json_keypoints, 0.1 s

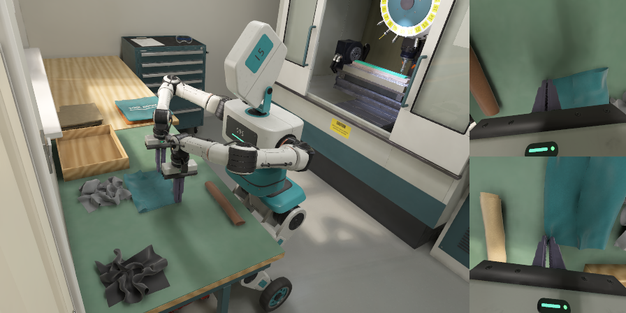R 384 -259 13, 6 -1 -100, 98 -18 6, 8. L 415 -25 13, 6 -1 -100, 99 -15 6, 3. Base. Camera 878 895 837, -54 -67 -51, -81 58 8
{"right": {"points": [376.9, -258.4, 133.1, 370.1, -256.9, 12.5, 397.2, -262.0, 14.1]}, "left": {"points": [408.2, -24.0, 133.2, 426.1, -26.5, 14.0, 403.8, -23.1, 12.7]}, "base": [0.0, 0.0, 0.000]}

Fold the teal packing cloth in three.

{"right": {"points": [380.5, -258.9, 131.0, 373.9, -257.7, 10.4, 401.4, -262.8, 12.1]}, "left": {"points": [412.3, -23.9, 131.1, 430.7, -26.3, 12.0, 409.1, -23.0, 10.6]}, "base": [-0.1, 0.0, 0.000]}
